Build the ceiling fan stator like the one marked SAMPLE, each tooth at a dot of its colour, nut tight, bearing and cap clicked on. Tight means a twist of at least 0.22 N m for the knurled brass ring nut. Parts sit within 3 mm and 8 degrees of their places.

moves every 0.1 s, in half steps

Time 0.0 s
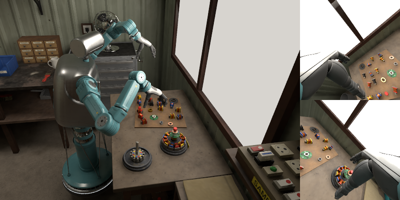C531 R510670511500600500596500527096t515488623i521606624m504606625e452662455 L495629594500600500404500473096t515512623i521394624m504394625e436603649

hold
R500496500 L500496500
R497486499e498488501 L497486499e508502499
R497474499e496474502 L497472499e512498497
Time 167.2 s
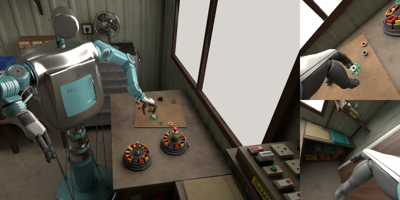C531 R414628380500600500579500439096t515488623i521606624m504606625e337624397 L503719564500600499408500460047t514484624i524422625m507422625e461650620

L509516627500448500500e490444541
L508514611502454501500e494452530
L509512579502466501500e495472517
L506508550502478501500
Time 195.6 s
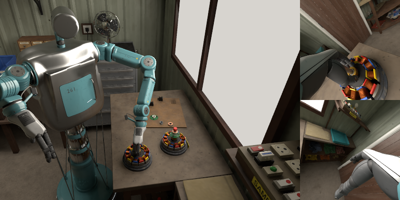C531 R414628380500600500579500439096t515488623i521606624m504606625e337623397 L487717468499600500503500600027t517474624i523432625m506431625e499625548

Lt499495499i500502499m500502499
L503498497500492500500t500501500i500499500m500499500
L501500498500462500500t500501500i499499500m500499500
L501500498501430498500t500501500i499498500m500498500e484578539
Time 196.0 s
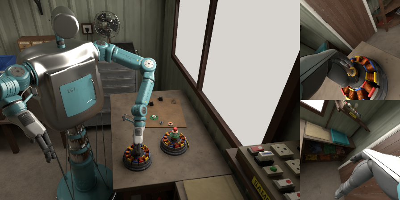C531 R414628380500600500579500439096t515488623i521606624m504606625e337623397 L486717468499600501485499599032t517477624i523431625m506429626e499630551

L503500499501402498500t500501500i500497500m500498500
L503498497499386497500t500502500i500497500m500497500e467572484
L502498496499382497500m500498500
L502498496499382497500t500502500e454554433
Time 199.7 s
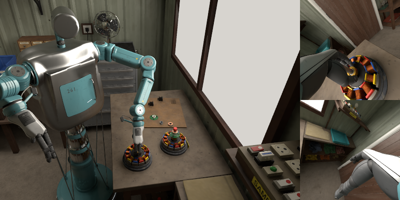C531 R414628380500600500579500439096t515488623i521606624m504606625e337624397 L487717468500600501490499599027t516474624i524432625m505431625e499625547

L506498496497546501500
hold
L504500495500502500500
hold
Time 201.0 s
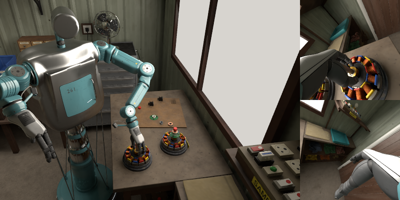C531 R414628380500600500579500439096t515488623i521606624m504606625e337624397 L487717468499600500426499567035t515478624i524428625m506427625e495637546

L502500496501380498500i500501500e451550426
L499500497501382498500
L499500497501382498500t501499499e435538421
L499500497501380498500
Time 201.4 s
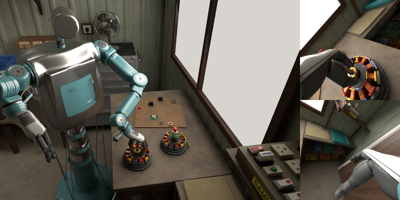C531 R414628380500600500579500439096t515488623i521606624m504606625e337624397 L487717467499600500401499486036t516478624i524429625m506427625e484647530

L498500499501380498500
L497502501503384499500e432500423
L498502499502398501500t499502501i500499500
L501498498501416498500
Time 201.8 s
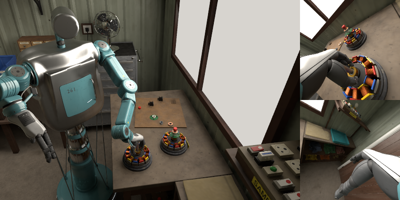C531 R414628380500600500579500439096t515488623i521606624m504606625e337624397 L487717467499600500444500417035t516478624i524429625m506427625e469648514

L499500502501452498500i500499500
L502500501501484498500m501500500
hold
hold
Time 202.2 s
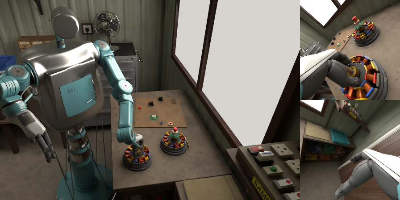C531 R414628380500600500579500439096t515488623i521606624m504606625e337624397 L487717467500600501464501407038t515480624i524428625m506427625e464647509

Lt500497500i499502500m500503500
L500502500t500491500i499507500m500508500
Lt500498500i500500501m500501500
L500502500498506499500t500493498i500502499m500503498e509496504
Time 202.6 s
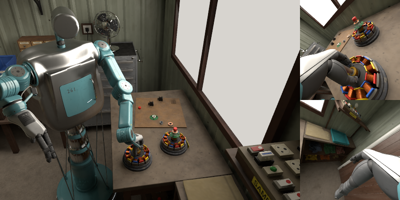C531 R414628380500600500579500439096t515488623i521606624m504606625e337624397 L487717467500600501463501407032t515476625i524430626m507429626e464647510

L501500498497532501500t501485496i499506498m500507497e532496522
L500500500499562502500t502479494i499510497m499510496
L500500500500590500500t501481495e562500554
L502500501500606500500t501480494i499511498m500513496
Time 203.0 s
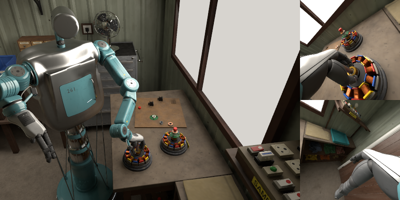C531 R414628380500600500579500439096t515488623i521606624m504606625e337623397 L487717467500600500422500437028t516473624i524431625m505430625e473646517

L502500501500612500500
L502500501500612500500m500512497
L502500501500612500500
L503500499500612500500e559460567
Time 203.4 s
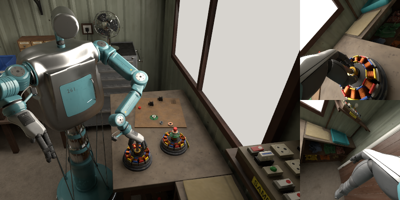C531 R414628380500600500579500439096t515488623i521606624m504606625e337623397 L487717467500600500401500514027t516474624i524432625m506431625e487642531

L504500500500612500500
L504500500499614502500e546450567
L504500500499614502500t501478493m500510496
L504500500500610500500e528444537
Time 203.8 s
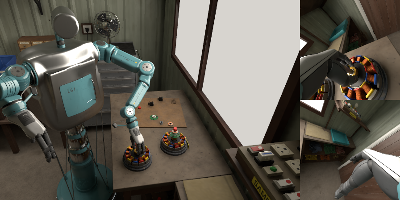C531 R414628380500600500579500439096t515488623i521606624m504606625e337624397 L487717468500600500444500583027t516474624i524433625m506431625e497632545

L503500499500598500500
L503500497500582500500
L505500498497548501500
L503500497497518501500
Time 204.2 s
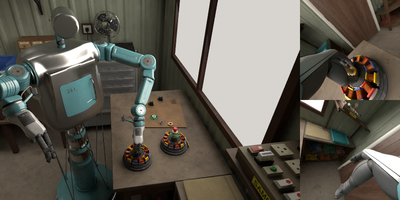C531 R414628380500600500579500439096t515488623i521606624m504606625e337624397 L487717468500600500489500599027t517474624i524432625m506431625e499623545

hold
hold
L503498497t499483495i499507498m501507498
L503496497500494500500t500494499i499502500m500502500
L503498497500466500500t500501500i500499500m500499500e498524510
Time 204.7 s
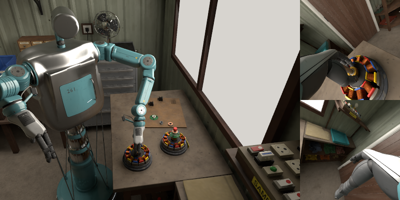C531 R414628380500600500579500439096t515488623i521606624m504606625e337624397 L487717468500600500488500599028t516475624i524432625m506431625e499622545

L502498496501432498500t500501500i500499500
L503498497501404498500t500501500i500498500m500498500e484558496
L501500498500388500500t501501500i500498500m500497500
L500500496498382499500t501501500i500497500e464554446
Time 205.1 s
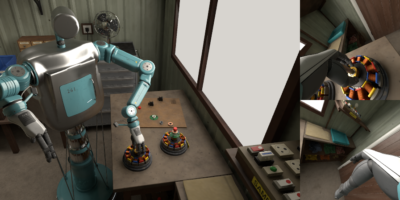C531 R414628380500600500579500439096t515488623i521606624m504606625e337624397 L487717467499600500431499573034t516478625i524430625m506429625e496634545

L499500497501380498500i500498500m500499500
L499498497501380498500e447546424
L498500499501380498500t501500499
L498500499501382498500
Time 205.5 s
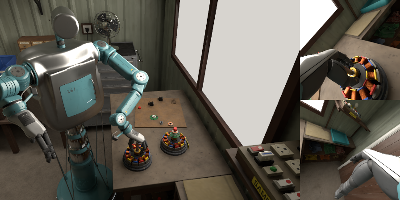C531 R414628380500600500579500439096t515488623i521606624m504606625e337624397 L487717467500600500400500494036t516479624i524428625m506428625e486644530

L498502499500382500500e428528427
L498502499500382500500t499500500i500499500
L498500499503386499500m500499500
L498502499503404499500
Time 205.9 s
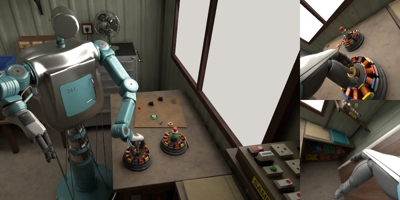C531 R414628380500600500579500439096t515488623i521606624m504606625e337623397 L487717467500600500440500420037t516479624i524427625m506427625e470648515

L500500500500422500500
L502500501498446499500
L501500503501476498500m501501500
hold
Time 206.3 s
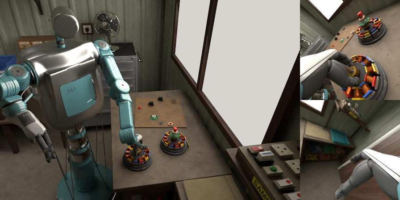C531 R414628380500600500579500439096t515488623i521606624m504606625e337623397 L487717467500600500478500403038t516479624i524427625m506427625e460644506

hold
hold
hold
Lt499496501i499506500m500505500
L502502501t499490501i499511500m500511500
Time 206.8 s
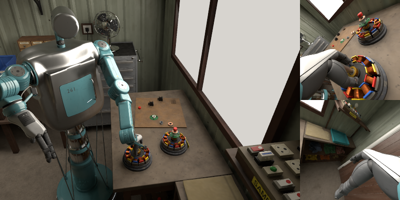C531 R414628380500600500579500439096t515488623i521606624m504606625e337623397 L487717467500600500477500403036t516478624i524428625m507428625e460644505

Lt500499500i500501500m500501500
L499502497500504500500t501493498i499502499m499502498
L500502496498526499500t502484495i499505498m499506497
L501502498497550501500t502480494i499509497m499510496e554524548
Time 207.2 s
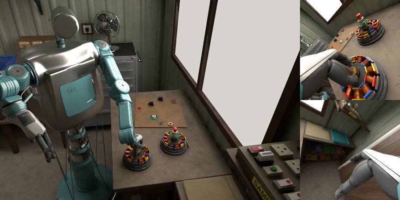C531 R414628380500600500579500439096t515488623i521606624m504606625e337623397 L487717467501600500470500405029t516473624i524430625m506429625e462645508

L500500500499572502500t501484495i499510497
L502500501500596500500t501481494i499513497m500513496
L503500499500612500500e575496570
L502500501500618500500t501480494
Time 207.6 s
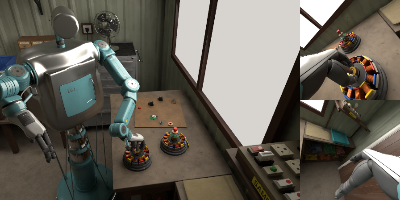C531 R413628380500600500579500439096t515488623i521606624m504606625e337624397 L487717467500600500418500443027t515474624i524432625m505431625e476648521

L502500501500618500500i498510498e571470568
L502500501500620500500
L502500501500620500500e561456573
L503500499499620502500
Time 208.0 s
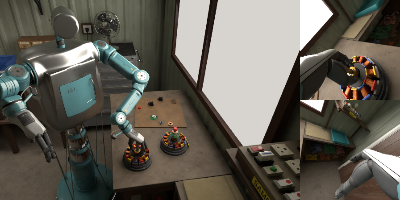C531 R413628380500600500579500439096t515488623i521606624m504606625e337623397 L487717467501600500404501526027t516475624i523433625m505432625e490641536

L503500499501620503500e548448567
L503500499500620500500t498478493m501509497e539442553
L501500498500604500500
L504498502500568500500t492479493
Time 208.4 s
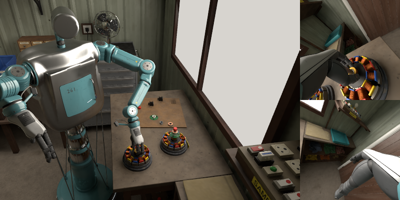C531 R414628380500600500579500439096t515488623i521606624m504606625e337624397 L487717467500600501454499589025t523473624i523434625m505433624e498630546

L500500500500490500500e498506499
Lt487480494e494516493
hold
hold
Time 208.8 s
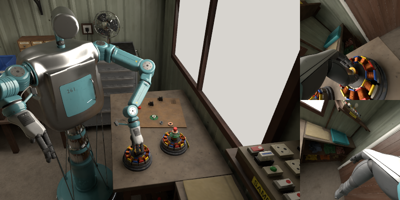C531 R413628380500600500579500439096t515488623i521606624m504606625e337624397 L486717467500600501450500586026t520473624i523434625m506432625e498630546

Lt490480493i500508497
L504500502500502500500t490477492i499510497m501512496
L506500502500516500500t491470487i499514495m500515494
L509498504498532499500t491469487m500516494
L509498504498526499500
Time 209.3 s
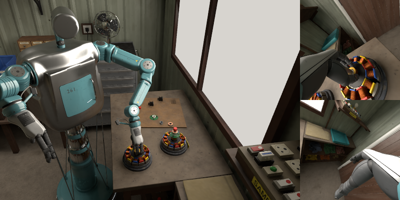C531 R413628380500600500579500439096t515488623i521606624m504606625e337624397 L486717467500600500459500591024t521472624i524434625m505432625e498629547

Lt489469487
L508498501500504500500
hold
Lt487470487
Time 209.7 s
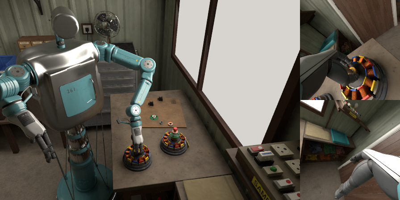C531 R413628380500600500579500439096t515488623i521606624m504606625e337624397 L486717467499600500463500593024t522472624i525434625m505432625e499629548

Lt491475490i498511496m500513495
Lt495490498i499504499m501505499
Lt500501500i500499500m501500500
L508496501t499501500i500499500m500499500
Lt498501500i500499500m500498500
L504488500t498501500i500499500m500497500
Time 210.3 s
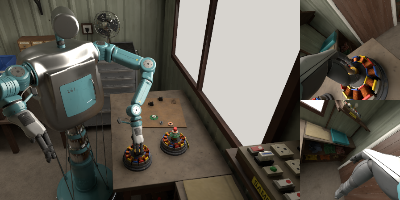C531 R414628380500600500579500439096t515488623i521606624m504606625e337624397 L487717468500600500463500593029t524475624i525431625m505430625e499628548

L506476502t497505500i500496500m500495500
L511472511500494500500t494508500i499492500m501494500
L519476523500484500500t494507500i499494500m501497500
L537488548500466500500t495503500e509494542
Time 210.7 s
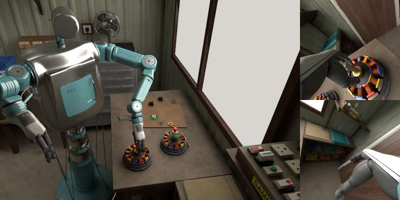C531 R414628380500600500579500439096t515488623i521606624m504606625e337624397 L489712470500600500459500591043t518482624i524425625m506424625e500625551

L555500570500450500500e507504557
L568508593500436500500e503514572
L574514610500426500500t499500500e499516577
L572516620500422500500e495514576
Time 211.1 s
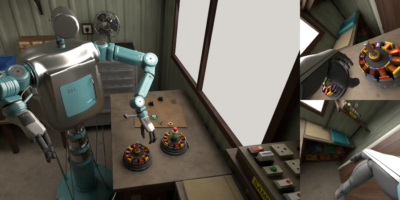C531 R414628380500600500579500439096t515488623i521606624m504606625e337624397 L503713489500600499423500564043t516482624i524424625m506424625e501627566

L566520622502420501500e492514566
L561520625502420501500e490510561
L556520627503420499500e488508556
L548520630501420498500e487506553
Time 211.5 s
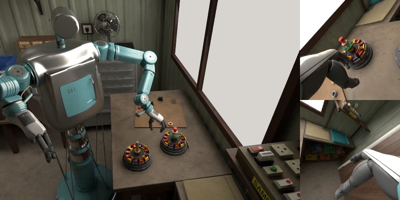C531 R414628380500600500579500439096t515488623i521606624m504606625e337624397 L516717516500600500400500510043t515483624i524424625m506425625e499629580

L541520631501422498500e486504550
L534520622500430500500e486502544
L528518606502438501500
L516512576502456501500
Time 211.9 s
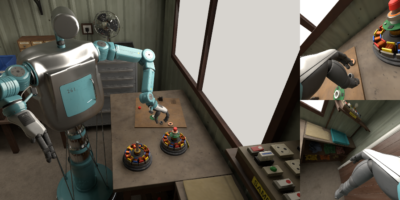C531 R414628380500600500579500439096t515488623i521606624m504606625e337624397 L524721542500600499409500458043t515483624i524424625m506425625e496630590

L509508547500472500500
L504504521500486500500
L501502507
hold
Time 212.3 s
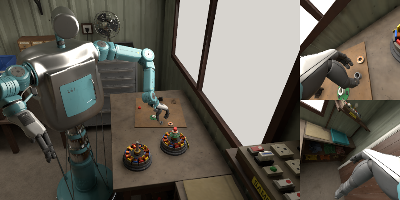C531 R414628380500600500579500439096t515488623i521606624m504606625e337624397 L525722548500600500416499446043t515483624i524424625m506425625e495630592

hold
L496518500t500495500i500504500m500505500
L494536500501500498500
L496538500i500504500
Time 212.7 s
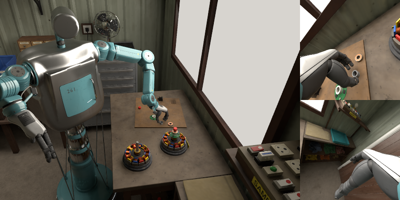C531 R414628380500600500579500439096t515488623i521606624m504606625e337624397 L524727548500600500416500446036t515479624i524428625m506429625e495632591

L497530501t500497500i500501500
L498518499t501487497i499506499m500506498
Lt500499500i500501500m500501500
Lt500491498i499506499m500505499
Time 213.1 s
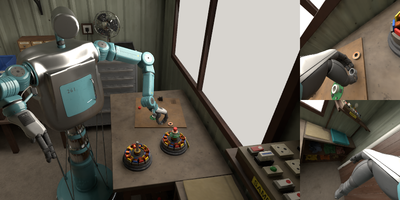C531 R414628380500600500579500439096t515488623i521606624m504606625e337624397 L524730548501600500416500446026t516472623i524431625m506432624e495634589

Lt499505502i500498501m500497501
Lt499502501i500500501m500501501
Lt499500501i501502501m500503501
L502502501t500496500i500505500
Li500506500m500505500
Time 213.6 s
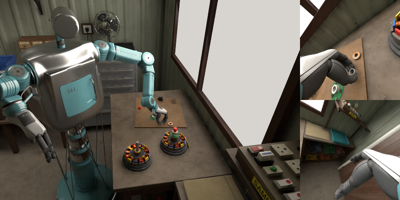C531 R414628380500600500579500439096t515488623i521606624m504606625e337624397 L524730548501600500416500446021t515471624i524435626m506436625e495634589

Lt500496500i500506500m500504500
Lt500501500i500501500m501500500
Lt500496499i500501499m500502499
Lt501491497i499503498m500504498
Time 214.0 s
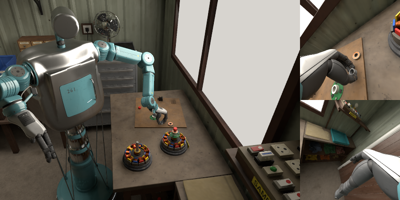C531 R414628380500600500579500439096t515488623i521606624m504606625e337624397 L524730548500600500416500446017t515470624i524438625m506437625e495635589

Lt501488496i499505498m500506497
Lt501490497
L498498499t501490498i499505499m500506498
L497494497500502500500
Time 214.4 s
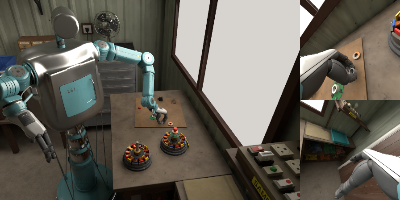C531 R414628380500600500579500439096t515488623i521606624m504606625e337624397 L524730548500600500416500446015t516468624i523438625m507438625e495634589

L497486492500506500500
L490474477500516500500t500490497e504486500
L481464457500528500500e508480497
L468456431502546501500
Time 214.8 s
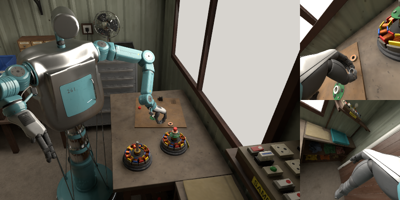C531 R414628380500600500579500439096t515488623i521606624m504606625e337624397 L521724542501600500408501460015t515468624i523438625m507438625e495632589

L459452410502560501500
L450450391499572502500
L444452378499580502500e514484465
L442452372499584502500e518478451
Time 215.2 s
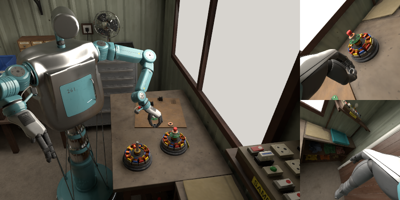C531 R414628380500600500579500439096t515488623i521606624m504606625e337624397 L510714517500600501401500514015t515468624i523438625m507438625e498629584

L442452372500586500500e519474449
L441450374500586500500e516472446
L441450374499584502500e514468439
L445450376499582502500e512462429
